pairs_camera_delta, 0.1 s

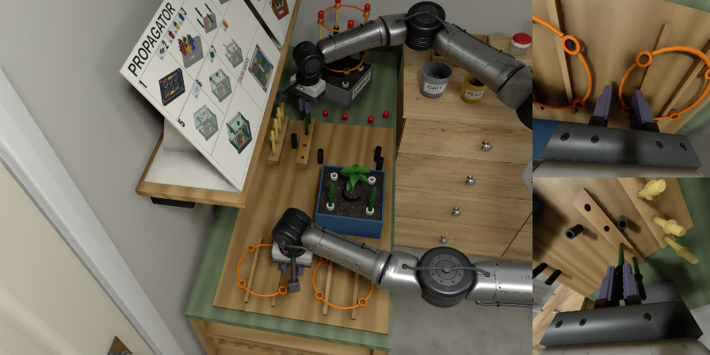R 126 -220 1378, 6 63 77, -75 -48 45, 10. L 70 226 1144, 7 63 77, -98 -11 17, 30. Base. Camera 1093, -7 -63 -77

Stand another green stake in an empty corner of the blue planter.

R: position x=+13 y=+2 z=-31 rotation rx=+0.4 ry=+1.8 rz=+1.9 grip=-10 | L: position x=+0 y=+0 z=+0 | base forward=+0 left=+0 turn_left=+0.0
